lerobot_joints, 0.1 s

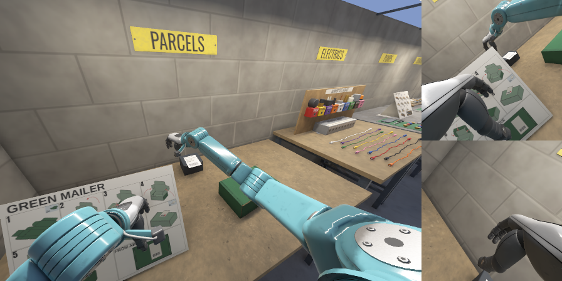R joints 64 29 -28 70 35 -48 9, 758 -293 201, 46 6 -89, 88 11 47, 44, tips 15 17 124, 21 76 125, 4 76 125. L joints 63 5 -59 117 21 -102 57, 456 -67 186, 10 -14 -98, -94 32 -14, 83, tips 15 2 124, 21 -96 125, 4 -96 125. Torso joints 258. Base. Head -39 27. Camera 159 -58 563, 70 -56 -45, -63 -78 0
{"right_j1.pos": 64.4, "right_j2.pos": 29.0, "right_j3.pos": -28.4, "right_j4.pos": 69.8, "right_j5.pos": 34.9, "right_j6.pos": -47.7, "right_j7.pos": 8.6, "right_grip.pos": 46, "right_thumb_x.pos": 15.1, "right_thumb_y.pos": 17.3, "right_thumb_z.pos": 124.3, "right_index_x.pos": 21.0, "right_index_y.pos": 76.0, "right_index_z.pos": 125.5, "right_middle_x.pos": 4.1, "right_middle_y.pos": 75.9, "right_middle_z.pos": 125.4, "left_j1.pos": 62.7, "left_j2.pos": 4.7, "left_j3.pos": -59.3, "left_j4.pos": 117.3, "left_j5.pos": 20.6, "left_j6.pos": -101.7, "left_j7.pos": 57.5, "left_grip.pos": 86, "left_thumb_x.pos": 15.0, "left_thumb_y.pos": 2.1, "left_thumb_z.pos": 124.1, "left_index_x.pos": 20.8, "left_index_y.pos": -95.9, "left_index_z.pos": 125.3, "left_middle_x.pos": 3.8, "left_middle_y.pos": -95.8, "left_middle_z.pos": 125.4, "t1.pos": 257.9, "forward.pos": 0.0, "left.pos": 0.0, "turn_left.pos": 0.0, "pan.pos": -38.9, "tilt.pos": 26.6}

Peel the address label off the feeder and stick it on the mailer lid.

{"right_j1.pos": 58.2, "right_j2.pos": 29.2, "right_j3.pos": -25.4, "right_j4.pos": 75.6, "right_j5.pos": 19.2, "right_j6.pos": -44.0, "right_j7.pos": 19.1, "right_grip.pos": 46, "right_thumb_x.pos": 14.7, "right_thumb_y.pos": 17.0, "right_thumb_z.pos": 124.4, "right_index_x.pos": 21.0, "right_index_y.pos": 75.9, "right_index_z.pos": 125.5, "right_middle_x.pos": 4.1, "right_middle_y.pos": 75.4, "right_middle_z.pos": 125.3, "left_j1.pos": 62.7, "left_j2.pos": 4.7, "left_j3.pos": -59.3, "left_j4.pos": 117.3, "left_j5.pos": 20.6, "left_j6.pos": -101.7, "left_j7.pos": 57.5, "left_grip.pos": 86, "left_thumb_x.pos": 15.0, "left_thumb_y.pos": 2.2, "left_thumb_z.pos": 124.1, "left_index_x.pos": 20.8, "left_index_y.pos": -95.9, "left_index_z.pos": 125.3, "left_middle_x.pos": 3.8, "left_middle_y.pos": -96.0, "left_middle_z.pos": 125.4, "t1.pos": 257.9, "forward.pos": 0.0, "left.pos": 0.0, "turn_left.pos": 0.0, "pan.pos": -38.8, "tilt.pos": 26.6}
